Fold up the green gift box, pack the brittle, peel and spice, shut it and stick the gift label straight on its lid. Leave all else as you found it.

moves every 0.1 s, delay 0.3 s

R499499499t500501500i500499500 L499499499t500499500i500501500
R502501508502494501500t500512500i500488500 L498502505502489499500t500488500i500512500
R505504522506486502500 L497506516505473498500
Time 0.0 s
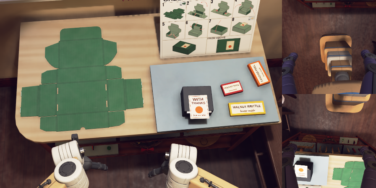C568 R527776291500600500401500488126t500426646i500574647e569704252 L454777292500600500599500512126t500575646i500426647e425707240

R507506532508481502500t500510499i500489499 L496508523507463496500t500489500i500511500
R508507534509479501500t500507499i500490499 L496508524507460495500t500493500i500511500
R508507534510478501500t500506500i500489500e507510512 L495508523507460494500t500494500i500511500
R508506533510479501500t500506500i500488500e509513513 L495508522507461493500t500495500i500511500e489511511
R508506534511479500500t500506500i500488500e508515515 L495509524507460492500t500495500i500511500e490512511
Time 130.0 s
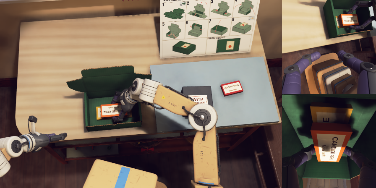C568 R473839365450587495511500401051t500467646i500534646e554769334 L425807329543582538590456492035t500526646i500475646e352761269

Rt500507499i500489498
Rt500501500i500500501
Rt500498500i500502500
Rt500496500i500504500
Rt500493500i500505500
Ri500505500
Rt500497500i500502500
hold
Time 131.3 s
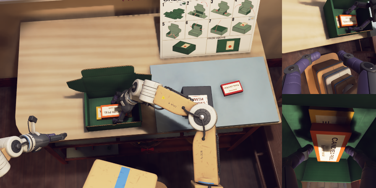C568 R473839365450587495511500401064t500459646i500540647e554769334 L425807329543582538590456492035t500526646i500475646e352761269

R540467499498515496500
R554477500498519495500e539482486
R558483500499519495500
R558484501499519496500
R559486502499519497500
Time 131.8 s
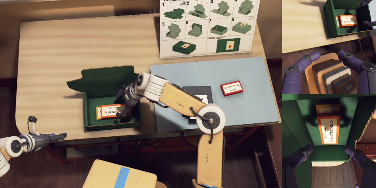C568 R482820365452588500498499400064t500459646i500540647e561758329 L425807329543582538590456492035t500526646i500475646e352761269

R560488503499519497500
R561491504499520497500
R562493505500520497500e529498480
R560495505500519498500e525495478
R559496507500520499500e524498479
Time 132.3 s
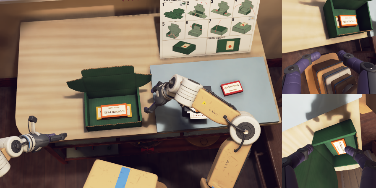C568 R514812367460591515462499407064t500459646i500540647e583754320 L425807329543582538590456492035t500526646i500475646e352761268

R559498509501520499500e522504482
R559501510502520499500
R558503511502520500500
R559505513503520500500
R557507514503519500500
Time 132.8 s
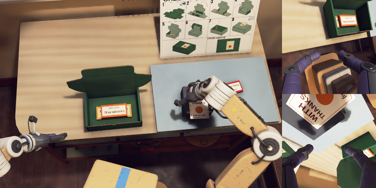C568 R547810372470591529431500428064t500459646i500540647e599754308 L425807329543582538590456492035t500526646i500475646e352761269

R556510517504520501500
R555512519504520502500e511513495
R553514520504517502500e507512500
R553516522503511501500
R542513518502506500500
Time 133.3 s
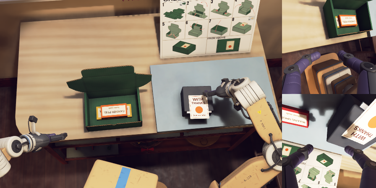C568 R579814381481589542409501458064t500459646i500540647e609762302 L425807329543582538590456492035t500526646i500475646e352761269

R519505508
R504500501
hold
hold
hold
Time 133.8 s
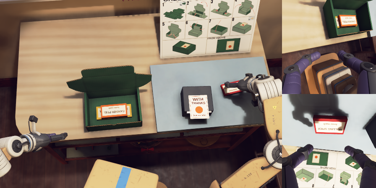C568 R601821391486587548403499475064t500459646i500540647e611767303 L425807329543582538590456492035t500526646i500475646e352761269

hold
R498498499
R497498499
R497498499
hold
hold
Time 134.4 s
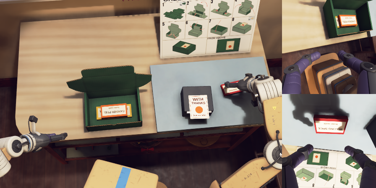C568 R601821391487587548403500475064t500459646i500540647e611767303 L425807329543582538590456492035t500526646i500475646e352760269

R500501499t500495500i500505500
R500504499t500483500i500517500
R499505499t500480500i500520500
R499505499t500486500
R499505499
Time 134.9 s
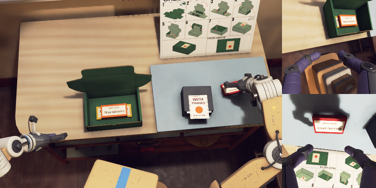C568 R600821391487587548403500475066t500458646i500541647e611767303 L425807329543582538590456492035t500526646i500475646e352760269

R499504498
R499505498
R500505499
R500505499
R499505499
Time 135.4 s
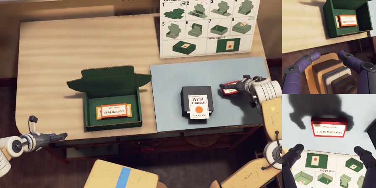C568 R600825391487587548403500475104t500440646i500560647e612769303 L425807329543582538590456492035t500526646i500475646e352760269

R499504499
R499504499
R499505499
R500507498
R500513498
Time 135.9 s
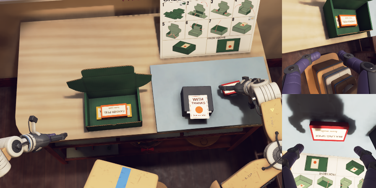C568 R600828391487587548403500475105t500439646i500560647e613771303 L425807329543582538590456492035t500526646i500475646e352760269

R500519499
R499518499
R499513499
R500506498
hold
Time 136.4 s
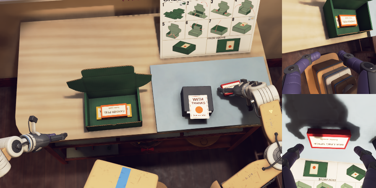C568 R600835391487587548403500475105t500439646i500560647e614774303 L425807329543582538590456492035t500526646i500475646e352760269

hold
R499499499
Rt500506500i500495500
hold
Ri500495500
Ri500494500
Ri500494500
Ri500494500
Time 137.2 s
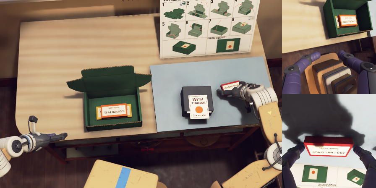C568 R600839391487586549403500475099t500443646i500558646e615776302 L425807329543582538590456492035t500526646i500475646e352760269

Rt500503500i500494501
Rt500504500i500493501
Rt500504500
Rt500503500
Rt500503500i500495500
Rt500501500i500495500
Rt500498500i500495500
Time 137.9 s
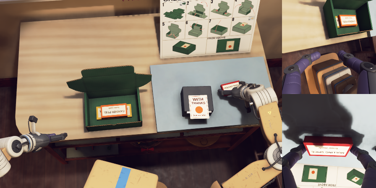C568 R600839391487586549403499475087t500447646i500551647e615776302 L425807329543582538590456492035t500526646i500475646e352760269

Ri500495500
Ri500494500
hold
Ri500494500
hold
Ri500494500
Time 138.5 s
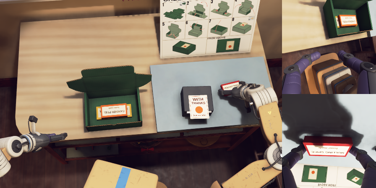C568 R600839391487586549403499475085t500447646i500547646e615776302 L425807329543582538590456492035t500526646i500475646e352760269

Rt500506500
Rt500512500i500487500
Rt500517500i500479499
Ri500477498
Rt500515499i500476497
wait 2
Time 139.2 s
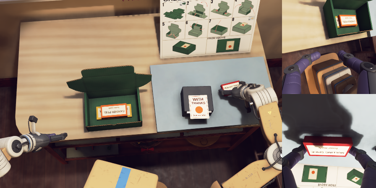C568 R600839391487586549403499475080t500450646i500546646e615776302 L425807329543582538590456492035t500526646i500475646e352760269

R500498499
R501490499500500499500
R499480498
R489466493
R478456486e496481496
R467457482499498500500e494478496
R458462481499496499500
R453470482497489498500
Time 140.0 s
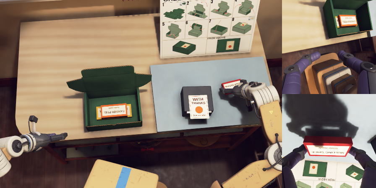C568 R599831390487586549403500475079t500450646i500545646e614773302 L425807329543582538590456492035t500526646i500475646e352760269

R448475483496482497500
R446480484495478497500e479475510
R445485485495477498500e476474510
R443488485496476499500e476479512
R443491486497477499500
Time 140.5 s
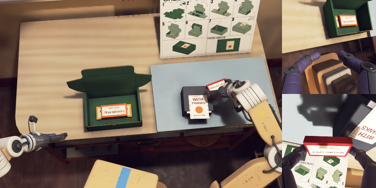C568 R576813380483588544408502460079t500450646i500545646e610762302 L425807329543582538590456492035t500526646i500475646e352761269

R442493487497477500500
R442495488498478501500
R441498489499477502500
R442500489499476502500
R442502490499476503500
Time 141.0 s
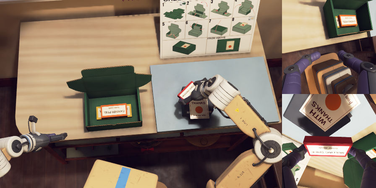C568 R546808372471592528433502426079t500450646i500545646e597752308 L425807329543582538590456492035t500526646i500475646e352760269

R442503492500478503500
R443505494501479504500
R443507495501479505500
R444509496501478506500
R443511498501479506500
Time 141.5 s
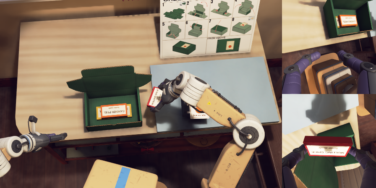C568 R513809366460591511470499405079t500450646i500545646e581750318 L425807329543582538590456492035t500526646i500475646e352760269

R443514500502484505500
R447515501502491503500
R468509501501496502500
R490502500
hold
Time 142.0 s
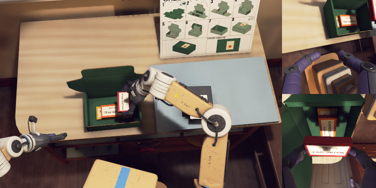C568 R482815364452587496507499400079t500450646i500545646e558755327 L425807329543582538590456492035t500526646i500475646e352760269

hold
hold
hold
hold
R502499498
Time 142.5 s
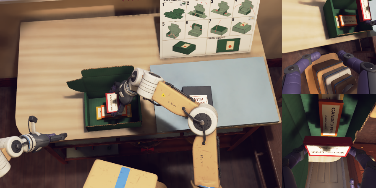C568 R474817365450587494511500401079t500450646i500545646e551757328 L425807329543582538590456492035t500526646i500475646e352760269

hold
R502499499
hold
hold
R501514499
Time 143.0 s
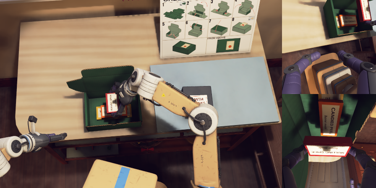C568 R474817365450587495511500401079t500450646i500545646e551757328 L425807329543582538590456492035t500526646i500475646e352761269

R501530499
R502536499
R502533499
R501523499e501512505
R501514498e500505502
R501506498e499505502
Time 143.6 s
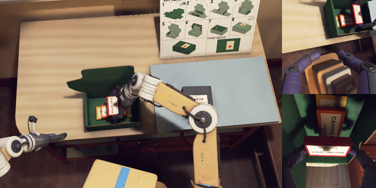C568 R474828365450587494511500401079t500450646i500545646e553763332 L425807329543582538590456492035t500526646i500475646e352761269

Re499503501
hold
hold
Rt500511500i500483499 Lt500502500i500498501
Rt500504500i500494500
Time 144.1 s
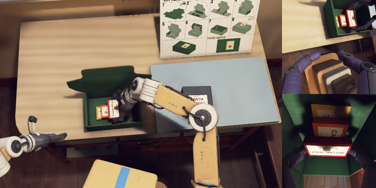C568 R474836365450587494511500401079t500450646i500545646e554766333 L425807329543582538590456492035t500526646i500475646e352761269

Rt500499500i500501500 Li500499500
Rt500497500i500503500
Rt500495500i500505500
Rt500493500i500509500
Rt500497500i500507500
Rt500501500
Ri500501500
hold
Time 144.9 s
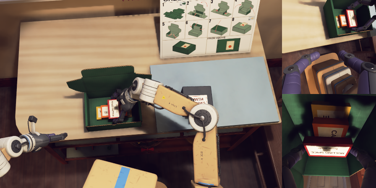C568 R474836365450587495511500401091t500444646i500551646e554766333 L425807329543582538590456492038t500528646i500473647e352761269

R501498499 L502496501499498498500
R501494499i500501500 L507483513493490489500
R501489499 L513470525487482480500
R501485499 L518464533484479476500
R501481499 L519463536482478475500
R501476499 L520464538480479475500
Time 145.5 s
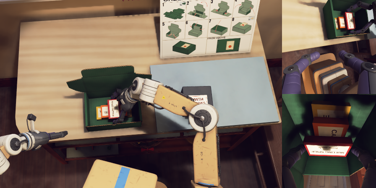C568 R474835365450587495511500401093t500445646i500554646e554766333 L426804331547580537586450500038t500528646i500473646e353760270

R501474497 L520468538479481476500
R502478488500500501500 L520471538478481475500
R503486478500500502500 L519475538477482476500
R502493472 L519479537475483476500
R502499472499500501500 L520484536475485477500
